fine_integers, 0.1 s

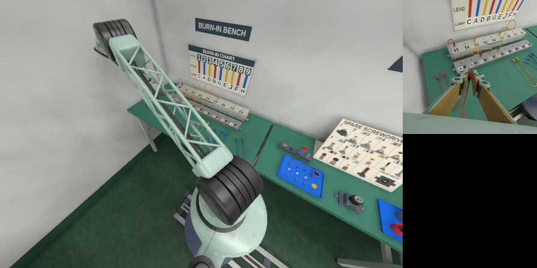R 947 -476 1076, -32 -56 -77, -87 50 0, 12. Base. Camera 23 147 1648, 36 -52 -78, -82 -57 0
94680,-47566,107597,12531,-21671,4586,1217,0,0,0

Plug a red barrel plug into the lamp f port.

94488,-47136,112394,12587,-23004,3650,0,-2,-1,0
